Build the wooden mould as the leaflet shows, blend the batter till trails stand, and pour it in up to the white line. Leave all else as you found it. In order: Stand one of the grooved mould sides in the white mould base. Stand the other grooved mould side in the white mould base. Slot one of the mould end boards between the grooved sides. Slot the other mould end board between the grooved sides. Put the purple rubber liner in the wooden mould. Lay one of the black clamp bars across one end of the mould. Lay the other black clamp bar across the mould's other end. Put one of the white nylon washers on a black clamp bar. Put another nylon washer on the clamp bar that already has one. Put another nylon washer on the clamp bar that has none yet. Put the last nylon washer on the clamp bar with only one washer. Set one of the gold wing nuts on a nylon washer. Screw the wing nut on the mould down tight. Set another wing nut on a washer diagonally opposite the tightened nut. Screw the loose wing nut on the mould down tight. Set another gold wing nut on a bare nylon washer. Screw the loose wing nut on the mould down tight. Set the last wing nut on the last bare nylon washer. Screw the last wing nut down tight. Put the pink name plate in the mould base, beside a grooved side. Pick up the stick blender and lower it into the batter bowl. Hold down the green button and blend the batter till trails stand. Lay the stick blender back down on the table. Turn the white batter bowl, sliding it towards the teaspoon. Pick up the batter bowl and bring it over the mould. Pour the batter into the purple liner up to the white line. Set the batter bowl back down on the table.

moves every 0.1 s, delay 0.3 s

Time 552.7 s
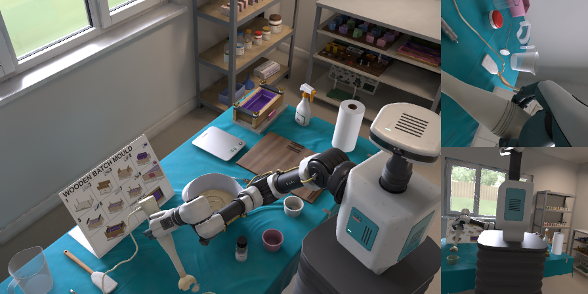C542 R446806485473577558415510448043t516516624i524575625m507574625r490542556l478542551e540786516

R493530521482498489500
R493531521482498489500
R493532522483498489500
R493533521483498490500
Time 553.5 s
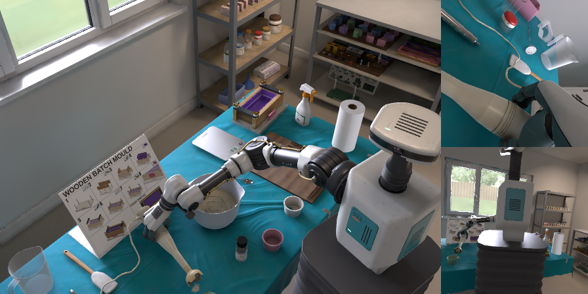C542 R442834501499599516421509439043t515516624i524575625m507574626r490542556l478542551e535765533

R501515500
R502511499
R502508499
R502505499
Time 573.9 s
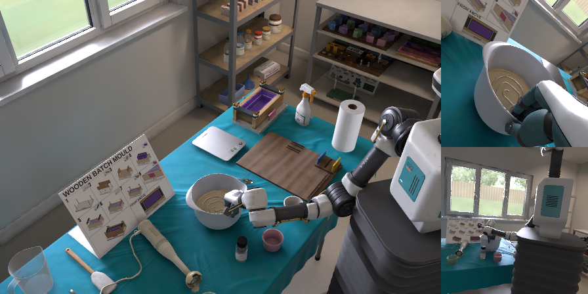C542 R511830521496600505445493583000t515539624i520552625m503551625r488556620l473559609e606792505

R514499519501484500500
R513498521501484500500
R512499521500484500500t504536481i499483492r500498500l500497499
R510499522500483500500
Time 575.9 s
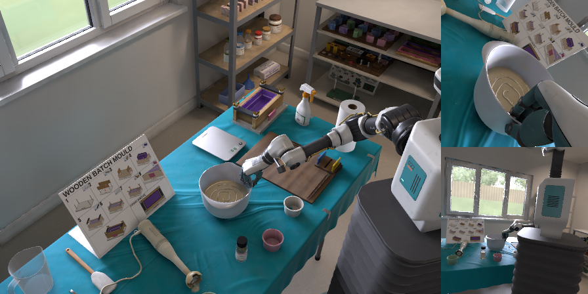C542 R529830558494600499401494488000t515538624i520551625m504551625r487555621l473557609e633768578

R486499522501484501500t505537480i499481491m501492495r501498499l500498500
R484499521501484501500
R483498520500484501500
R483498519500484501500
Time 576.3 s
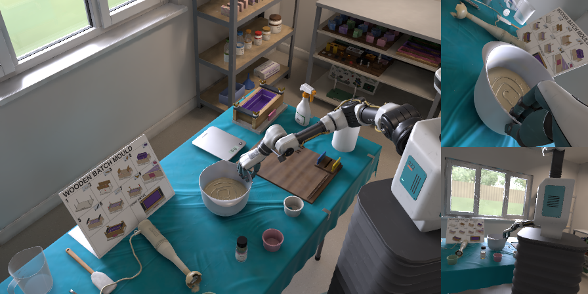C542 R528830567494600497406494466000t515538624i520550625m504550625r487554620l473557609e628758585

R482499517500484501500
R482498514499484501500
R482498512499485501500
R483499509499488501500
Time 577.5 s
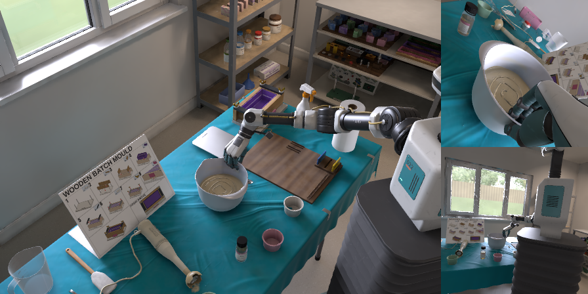C542 R516829583496600495433493426000t516537625i522549625m504550624r488554620l474557610e602761574

R499498498t502520492i498491496m500496498r500499500l500498500
R501498499500500500500t500499500i500499500m500499500r500499500l501500500
R501496500t500498500i501502500m500502500r500502500l500502500
R502493500t500496500i501504500m500504500r500504500l501501499
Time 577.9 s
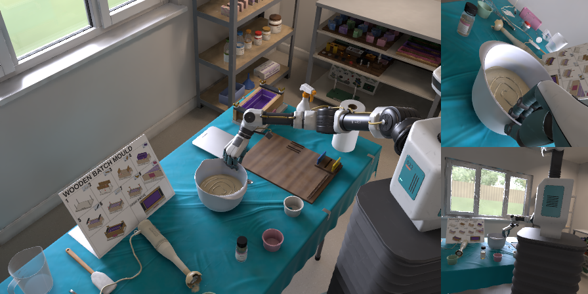C542 R516829583496600494433493426000t515537624i522549625m504550624r488554620l474557610e602761574

R502485500t500491500i500512500m500508499r500512501l499507500
R502476500t500480499i500522500m500518500r500517501l498518500
R501471498500503501500t500491500i500513500m500512501r500510500l498509500
R501473494499507501500t500486500i500517500m500515501r500516500l499515499
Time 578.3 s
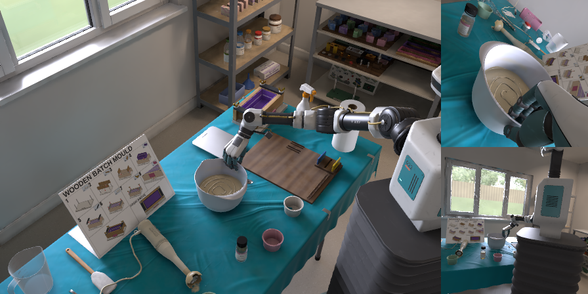C542 R516829583496600494433493426003t515534625i522552625m504552624r488556621l475559610e603761575

R502480489498512502500i499511500m500514501r499511500l500511499
R502487485498516503500t500493500
R502494483498519503500r500502500l500504500
R502496482498521504500
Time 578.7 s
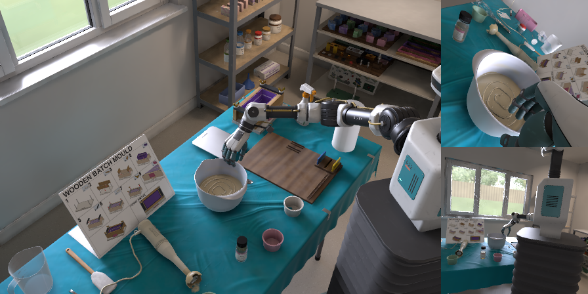C542 R516820583495600494430493429035t515520625i522571625m504568625r488573621l473573610e608756581

R502497482498520504500
R502497482498519504500
R501498483498518504500
R501498483498518504500
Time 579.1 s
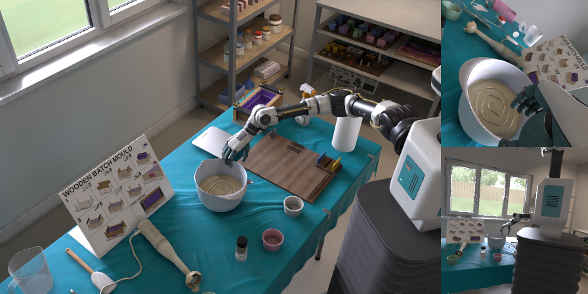C542 R516817577490599494416488447052t515513625i521580625m504580625r488581622l473583609e617748588

R501497484498517504500
R501497483499518504500
R501497483500519504500
R501498481500521505500
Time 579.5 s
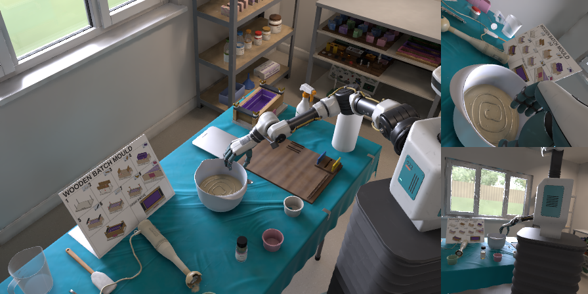C542 R517817571483598495406483469052t515513625i521580625m504580625r488581622l473583609e623748589

R501497481500521505500
R500497481500521505500
R500497481501521505500
R500498481502521505500
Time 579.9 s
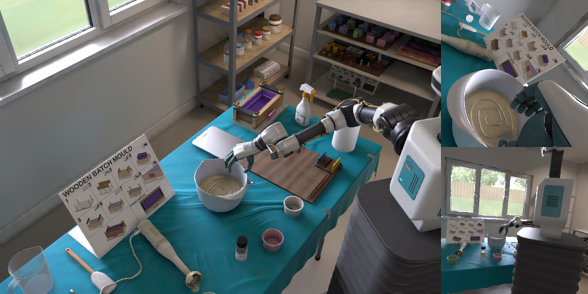C542 R517816565477597499403477494052t515513625i521580625m504580625r488581622l473583609e629761584

R500498481502521504500
R500498481502521504500
R500498481502521504500
R500499480502521504500
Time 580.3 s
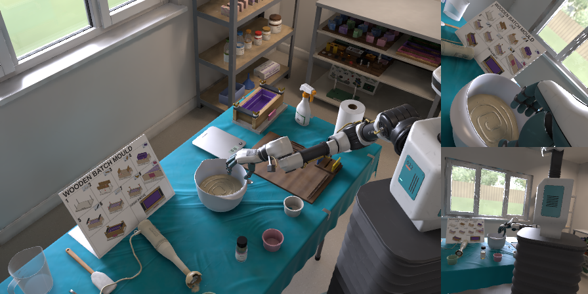C542 R517815558471596507407471521052t515513625i521580625m504580625r488581622l473583609e632779568

R500498481503520504500
R500498481503521504500
R500498481503521503500
R499499481503521503500
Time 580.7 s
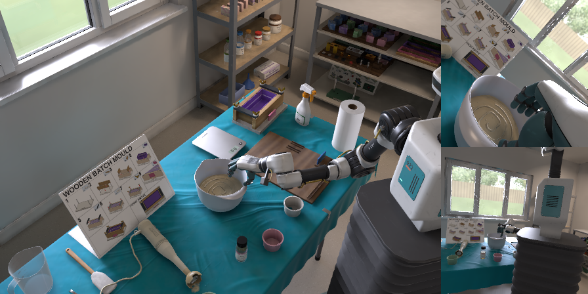C542 R517815551470594517418465546052t515513625i521580625m504580625r488581622l473583609e630792545

R499500482503519503500
R500502484503516503500
R500503489502511502500
R500502494501506501500
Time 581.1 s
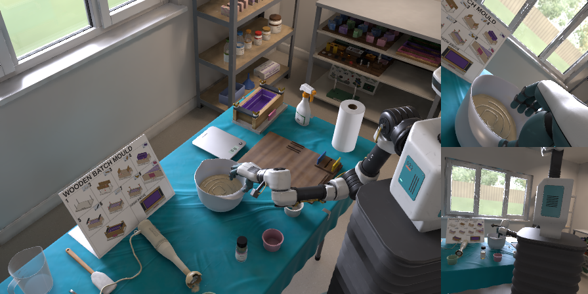C542 R517815544472592529436460565052t515513625i521580625m504580625r488581622l473583609e624797525

R501500498501503500500
hold
hold
R500499499
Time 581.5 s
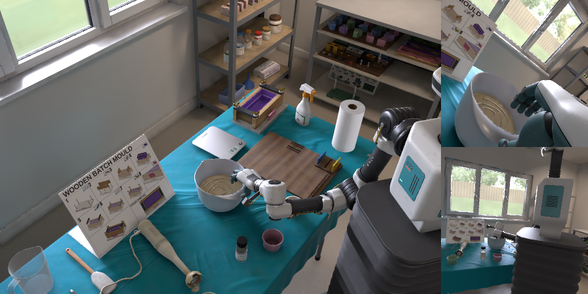C542 R517816540475590536449456574052t515513625i521580625m504580625r488581622l473583609e620797515

R500502500
R499506501
R497513503
R495519504
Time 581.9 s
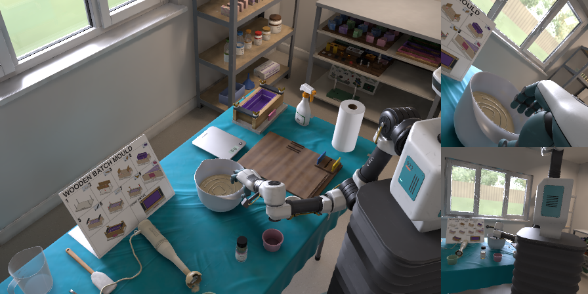C542 R517816540475590536449456574052t515513625i521580625m504580625r488581622l473583609e620797515

R495524505
R496525504
R498524503
R499522501
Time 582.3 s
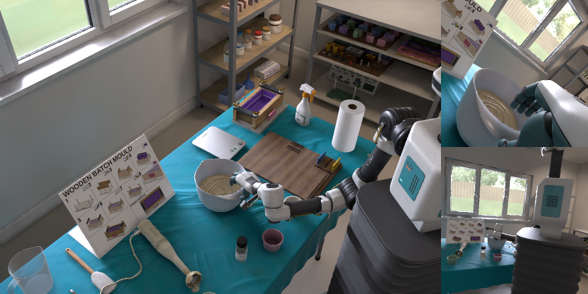C542 R515821541475590536449456574052t515513625i521580625m504580625r488581622l473583609e619797516

R500521500
R501519499
R501515499
R501509499
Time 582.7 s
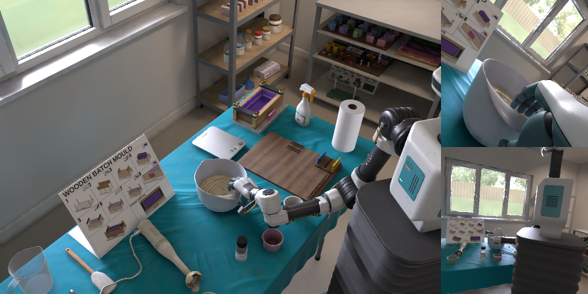C542 R514831543475590536449456574052t515513625i521580625m504580625r488581622l473583609e619797517

R501504499
hold
Rl499498500
Rt500506500i500495500m500495500r500495500
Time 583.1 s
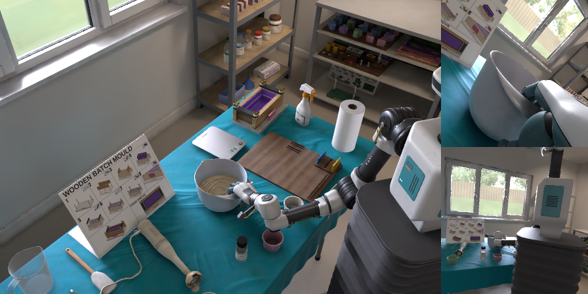C542 R514837543475590537449456574052t515513625i521580625m504580625r488581622l473584609e618796517

Rl499499500
Ri500495500m500495500r500495500
Rt500504500i500495500m500495500r500495500l500499501
Rt500504500i500495500m500495500r500495500
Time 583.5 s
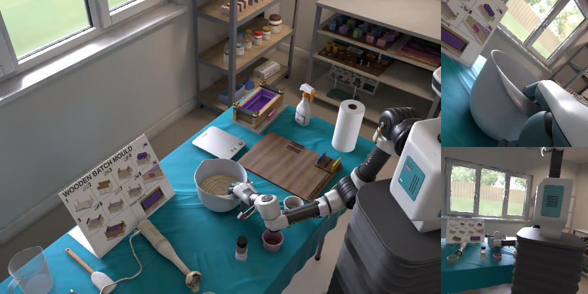C542 R514837543475590537449456574050t515514625i521579625m504579625r488580622l473584609e618796517

Rt500504500i500495500m500495500r500495500
Rt500505500i500495500m500495500r500495500
Rt500505500i500495500m500495500r500495500l500498500
Rt500505500i500495500m500495500r500495500
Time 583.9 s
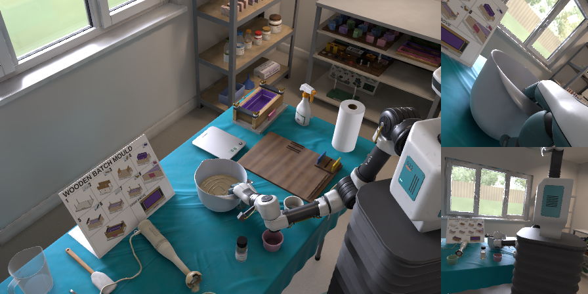C542 R514837543475590537449456574037t515520625i521572625m504572625r488573622l473585609e618796517

Rt500505500i500495500m500495500r500495500
Rt500505500i500495500m500495500r500495500
Rt499505500i500494500m500495500r500495500l499499501
Rt499505500i500497500m500494500r500495500
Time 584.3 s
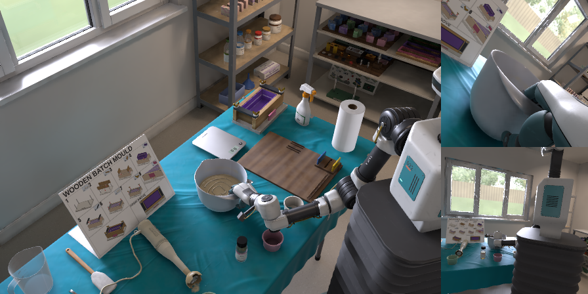C542 R514837543475590537449456574025t515526625i521566625m504566625r488567622l473585609e618796517

Rt500505500i500501500m500494500r500495500
Rt500505500i500501500m500494500r499500500
Rt500505500m500494500l500499500
Rt500505500m500499500
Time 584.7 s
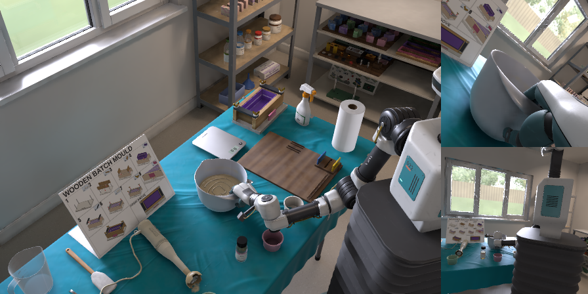C542 R514837543475590537449456574013t515532625i521560626m504559626r488561622l473586609e618796517

Rt500505500m500500499
Rt500505500
Rt501507497i500495498m501494498r501498499l500498501
Rt502520491i500487496m501490496r501496499l500497501
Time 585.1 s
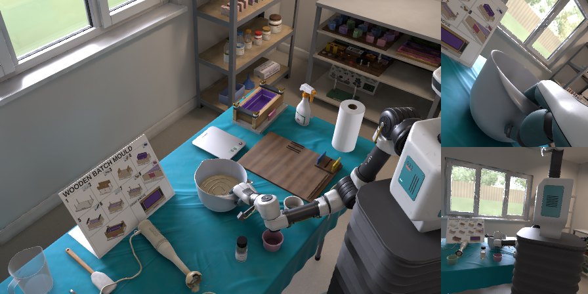C542 R514837543475590537449456574006t515538625i521562626m504556627r487561622l473585609e618796517

Rt504532482i499481493m501486494r501494498l500496501
Rt504534481i499485494m501486493
Rr500495498
R502499499t504532482r500494498
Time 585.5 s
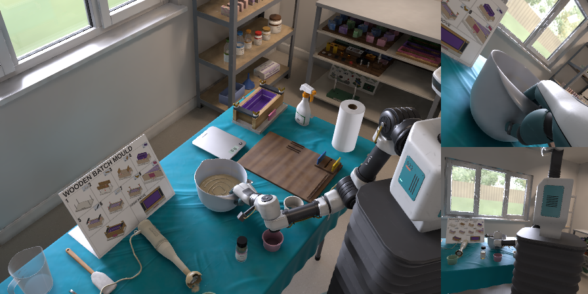C542 R514837543475590537449456574000t515541624i521557624m504555626r488561622l473586609e618796517

R502497499
R502494498
R503489498
R503483498502501503500
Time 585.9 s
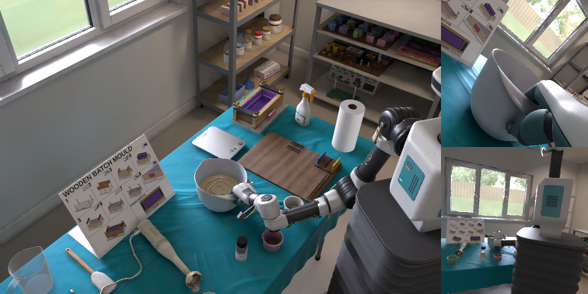C542 R514838543476590536448456574000t516542624i520556624m505555626r487560622l473584609e618796517

R502475498504501504500
R502470498505501505500t504533481i500488495
R501467498507501506500i500490496m499489494
R501467497508501506500i500492497m499492495r500498499l500499500
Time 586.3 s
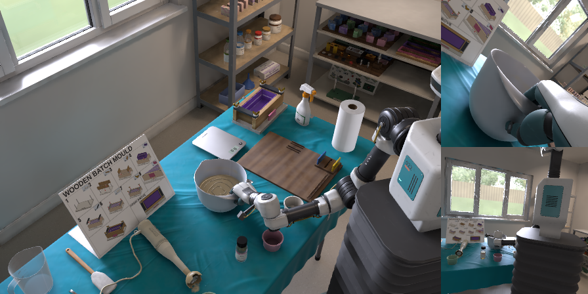C542 R514836543476590536448457574000t516541624i520555624m506554626r487560622l473584609e619797517

R501473498508501506500t505541479m500495497
R501481498
R502489499
R502492499t507543477
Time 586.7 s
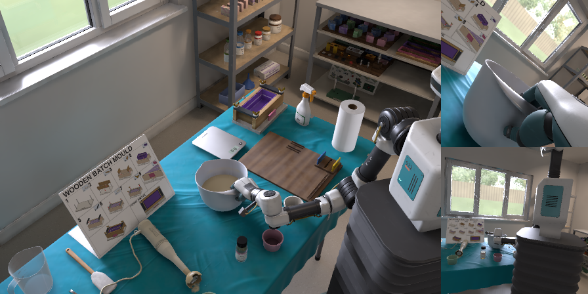C542 R514828543473588539450452572003t515533626i521554623m504549624r487556620l473584609e620797516

hold
Rt506543478m499496498
R501493499505500503500
Rt507544476
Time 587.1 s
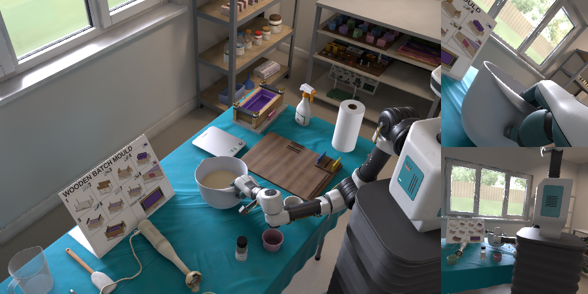C542 R514825542472587541451450572004t514533626i521555623m505550624r487556621l473584609e620797516

R501492499504499503500
R499490499504498503500
R494485499505496503500t506541478l500499500
R489480498505494503500
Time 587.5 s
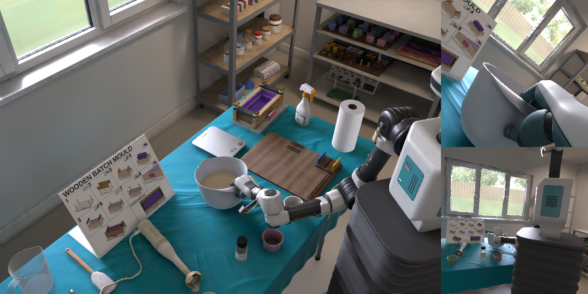C542 R514824543471586542451449571003t515535625i521555623m503550625r487557621l473584609e620797516

R485476498504491503500
R481471498504489503500
R477468499505487504500
R475465499505486504500
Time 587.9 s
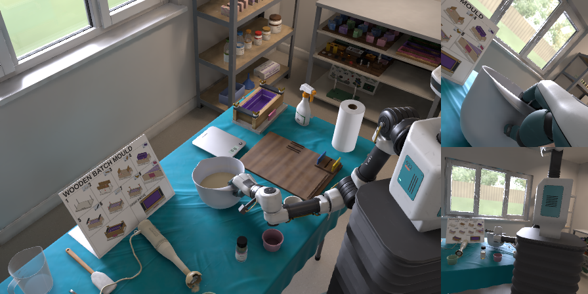C542 R511822542469586541448449569003t515536625i521558624m503551625r487558621l473584609e619797517

R474464499505485504500
R475463500504485503500
R475464501503485503500
R477464502503485504500
